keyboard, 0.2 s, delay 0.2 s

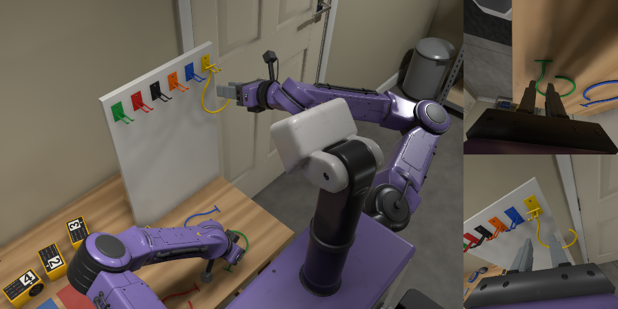R -20 690 900, -74 33 59, 67 29 68, 34. L -3 1089 658, 29 89 36, -78 0 63, 22. Camera 1126, -1 72 69, 100 1 0

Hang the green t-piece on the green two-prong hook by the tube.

L> a1 f4 s2 x6
